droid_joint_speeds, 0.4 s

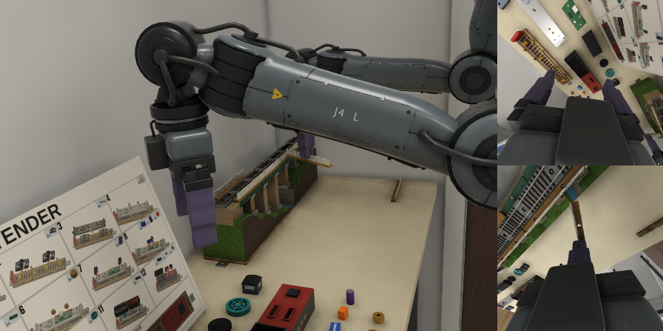R joints 6 3 8 94 11 -100 19, 459 -328 170, 0 0 -100, -60 -80 0, 1. L joints 13 5 -5 101 15 -114 25, 489 262 265, 0 0 -100, 57 -82 0, 94. Torso joints 716. Base. Camera 237 781 516, 30 -90 -31, -95 -29 -9

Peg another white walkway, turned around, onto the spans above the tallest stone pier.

[0.47, 0.10, -0.17, -0.51, 0.54, 0.02, 0.92, 1.00, 0.00, 0.00, 0.00, 0.00, 0.00, 0.00, 0.00, 0.00, 0.000, 0.000, 0.000, 0.000]
